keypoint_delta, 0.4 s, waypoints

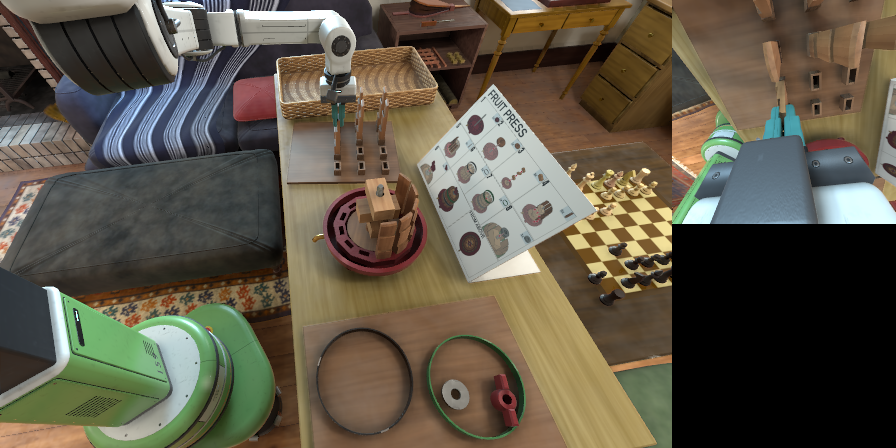R -1 555 763, 0 100 0, 100 0 1, 8. Base. Camera 705, -1 82 57, 100 1 0

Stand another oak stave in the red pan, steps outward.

R502456497505499501490500501 B500500500
